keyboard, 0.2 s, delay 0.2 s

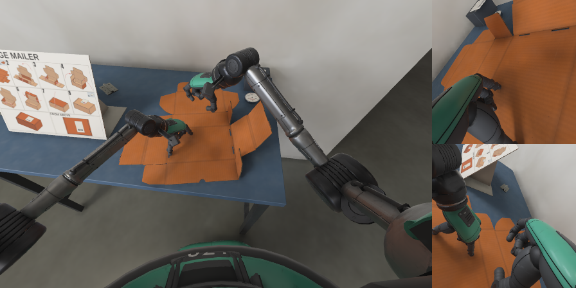R -50 385 440, -9 99 7, -81 -12 58, 32, tips 16 15 108, 16 80 110, 6 43 75, -10 40 66, -21 39 60. L -132 538 399, -1 100 0, -57 0 -82, 75, tips 14 14 121, 15 -108 123, 6 -44 74, -10 -40 66, -21 -39 60. Base. Head -5 50. Camera 550, 0 81 59, 100 -1 0

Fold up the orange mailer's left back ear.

R> z64 thumb 0 -7 0 index 3 4 0 middle 0 30 8 ring -2 42 17 little -7 50 20 L> x15
